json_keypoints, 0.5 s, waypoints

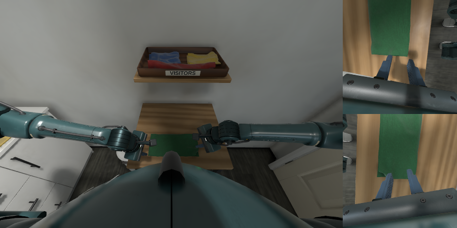R 386 -126 83, 31 32 -90, 86 31 40, 33. L 350 122 77, 28 -21 -94, -92 22 -33, 36. Base. Head 0 48. Camera 108 0 595, 67 0 -74, 0 -100 0
{"right": {"points": [349.3, -164.9, 190.1, 362.8, -134.5, 71.8, 408.9, -118.0, 93.4]}, "left": {"points": [316.2, 146.7, 188.9, 324.4, 127.8, 67.5, 375.8, 115.8, 85.7]}, "base": [0.0, 0.0, 0.000], "head": [0.001, 0.838]}

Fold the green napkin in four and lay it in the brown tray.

{"right": {"points": [392.8, -147.9, 207.9, 390.0, -114.8, 89.2, 444.8, -125.0, 98.5]}, "left": {"points": [324.4, 136.0, 200.9, 318.5, 106.2, 81.5, 371.0, 124.2, 87.5]}, "base": [-0.2, -0.2, 0.000], "head": [0.003, 0.836]}
